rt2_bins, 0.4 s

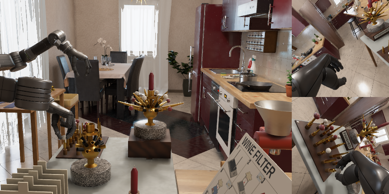R 393 -91 993, 3 -34 -94, 99 10 0, 11, tips 15 32 124, 24 56 126, 6 59 125, -10 40 59, -21 40 54. L 490 334 1183, 9 -2 -100, -98 18 -9, 26, tips 15 -26 125, 21 -67 125, 4 -67 125, -12 -67 122, -28 -70 109. Base. Camera 397 -1275 1391, 26 94 -20, 96 -26 2

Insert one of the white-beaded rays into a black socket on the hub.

0 132 116 174 138 146 127 255 128 128 128 128 128 128 128 128 128 128 128 127 128 129 127 128 128 128 128 128 128 187 128 128 128 128 128 128 128 128 128 128 128 128 128 128 128 128 128 128
